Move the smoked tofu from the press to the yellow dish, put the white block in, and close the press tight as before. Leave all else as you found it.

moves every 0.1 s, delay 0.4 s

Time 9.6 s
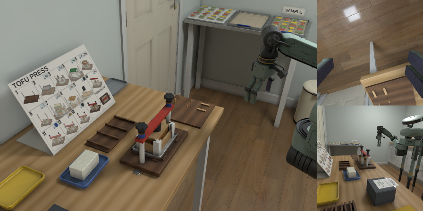C532 R603660518500600500426500432120e685634500

hold
R500497500
R500491500e500491500
R500483500e500482500
R500476500e500476500
R500472500e499475500
R500473500e499475500
R500475500e499476500
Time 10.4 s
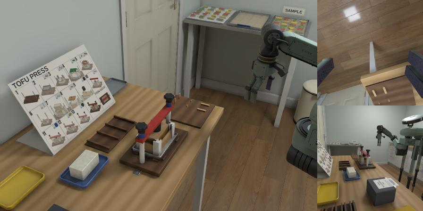C532 R603657518500600500426500432120e685633500

R500479500e500479500
R500481500e500480500
R500487500e502482500
hold
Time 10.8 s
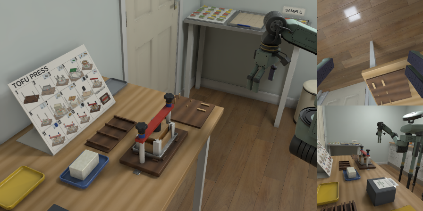C532 R603646518500600500426500432120e684622500

R500499500
hold
hold
hold
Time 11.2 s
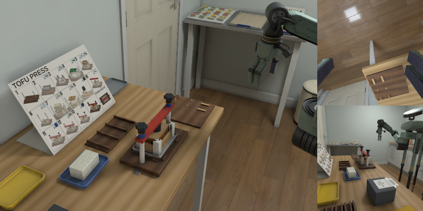C532 R603639518500600500426500432120e685614500

hold
Re497509508
Re496514512
hold
hold
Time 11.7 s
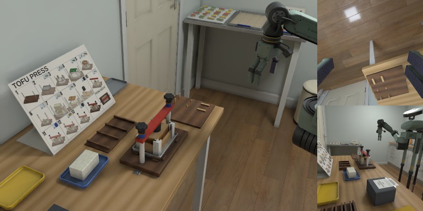C532 R603639518500600500426500432120e685613500

hold
B501501504
B505504516
B510509532
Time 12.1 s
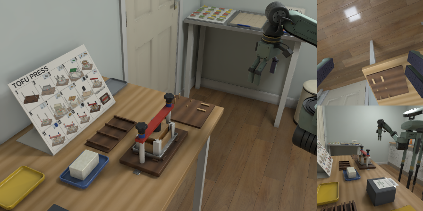C532 R603639518500600500426500432120e684617503

B515514548
B518519561
B520520567
B520520568
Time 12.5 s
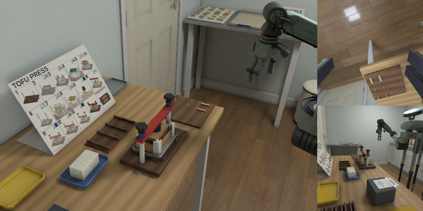C532 R599639516500600500428500430120e681617504

B519519565
B516516554
B512512542
B507507525
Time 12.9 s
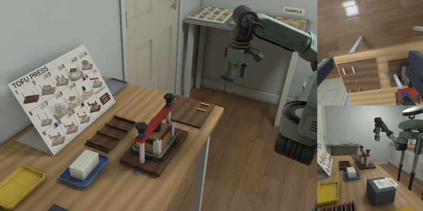C532 R569639503500600500441500419120e655617505

hold
hold
hold
hold
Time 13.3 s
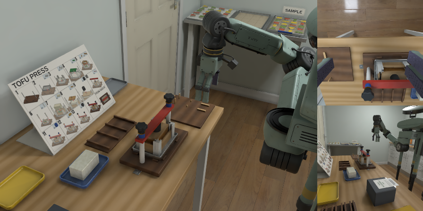C532 R546639488500600500454500411120e628617503

hold
R495499498500513500500e502485492
R489499495500526500460e497481492
R484498492500539500460e487489500
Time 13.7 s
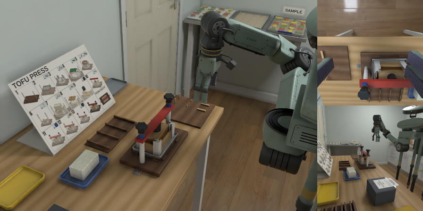C532 R546639488500600500454500411120e626617502

R481498492500546500460e478498507
R479497491500550500460e475498508
R479497490500550500460e475498507
R479497490500550500460e477496505
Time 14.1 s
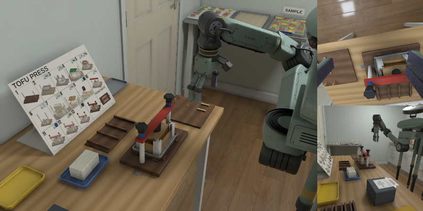C532 R543639486500600500435500424119e626612500

R479498491500551500461e478494503
R479498491500551500500e479492501
R479498490500550501500e480494500
R479498490500550501500e479495500
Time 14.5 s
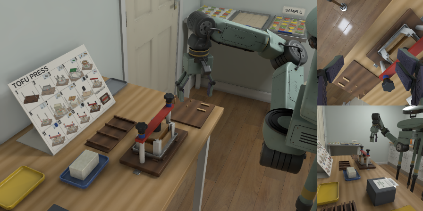C532 R534638483500600500401500485088e616611503

R479498490500551500500e477495500
R479498491500551500500e480490497
R479498491501551500500e482489495
R479498491501550501500e482490495
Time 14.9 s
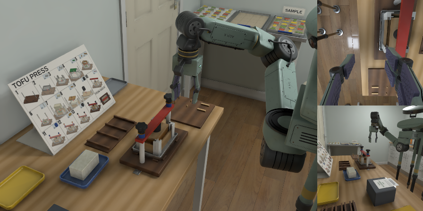C532 R525637479500600500416500554054e607608504

R479498490500550501500e479497499
R480499491500550501500e478498499
R479499491500551500500e478498498
R479499491500551500500e477499498
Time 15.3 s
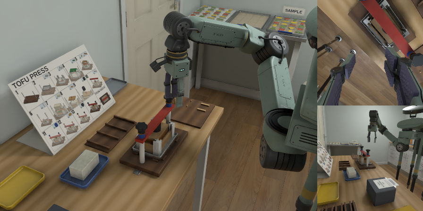C532 R516636475501600500473500596054e598604503

R479499490500551501500e474504499
R479500490500551501500e475504499
R479500491500551500500e477501497
R479500491500552500500e477499495
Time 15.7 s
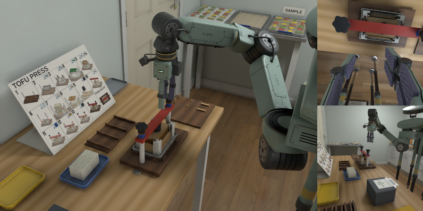C532 R508635472501600500543500590054e589603502

R479500491500550500500e479499494
R480501491500549501500e481498493
R481502491501547501500e480502495
R485505493501539500500e485502497
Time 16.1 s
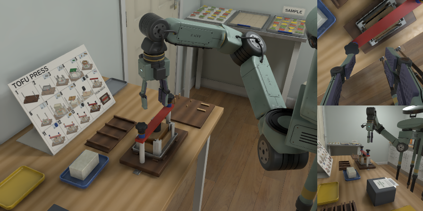C532 R499635468500600500593500538054e579603501

R490505495500528500500
R496504498500515500500
R499501499
hold
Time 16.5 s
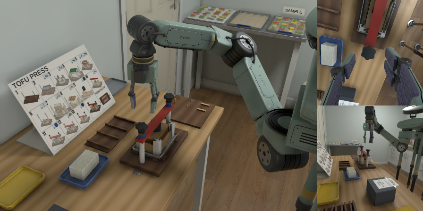C532 R491636464500600500596500472054e570603499

hold
R501510499
R502521497499500501500
R502528496
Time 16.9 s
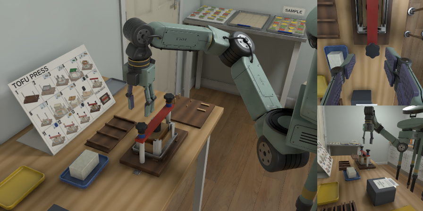C532 R489637463500600500589500454054e568602497

R502530495
R502529497500499500500
R501525499
R500518500
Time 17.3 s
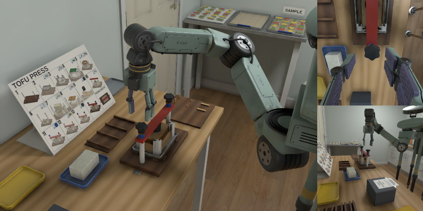C532 R489643462500600500589500454054e569604499

R500510500
R500504500
hold
hold
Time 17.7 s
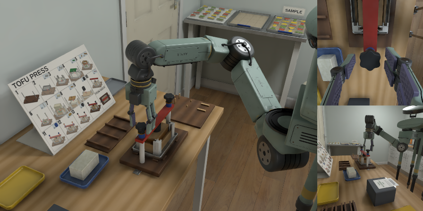C532 R490654461500600500589500455054e569608501

R500500500500500500470
hold
hold
hold
hold
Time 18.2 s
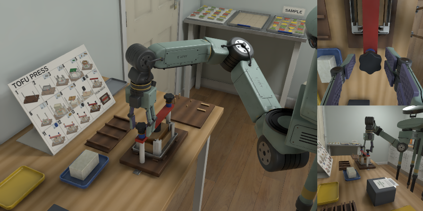C532 R490656461500600500589500455054e569609502

hold
hold
hold
hold
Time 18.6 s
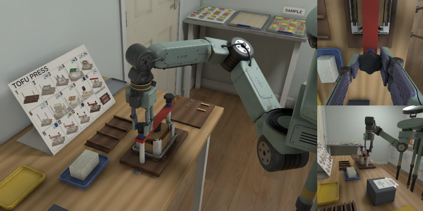C532 R490656461500600500589500455036e570609502

hold
R500500500500485500500e496509503
R500500500500468500500
R500500500500453500500
R500500500500447500500
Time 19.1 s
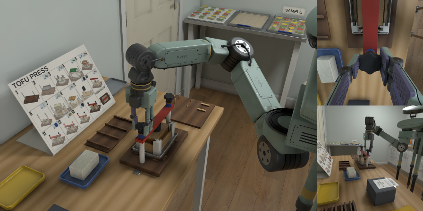C532 R490656461500600500589500455035e570609502

R500500500500443500500
R500500500500443500500e493514503
R500500500500442500500e496508502
R500500500500443500500e499501500
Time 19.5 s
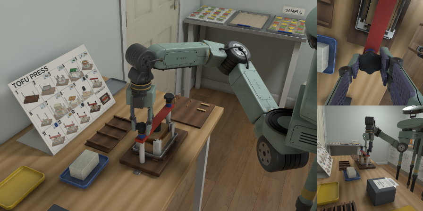C532 R490656461500600500600500492035e567614504

R500500500500442500500e499501500
R500500500500442500500e499499499
R500500500500441500500e499501500
R500500500500443500500e501499500
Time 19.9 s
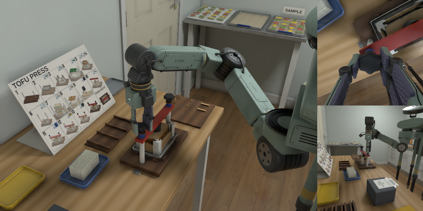C532 R490656461500600500574500567035e565620505

R500500500500443500500e500500500
R500500500500442500500e501498500
R500500501500443500500e499501500
R500500501500441500500e501499500
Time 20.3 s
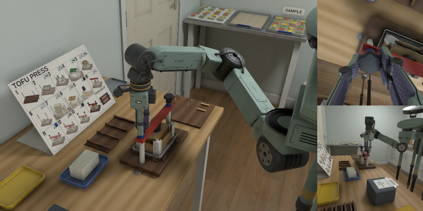C532 R490656461500600500501500600035e564620505

R500500501500442500500e500501500
R500499501500441500500e501498500
R500499501500443500500e499501500
R500499501500441500500e501499500
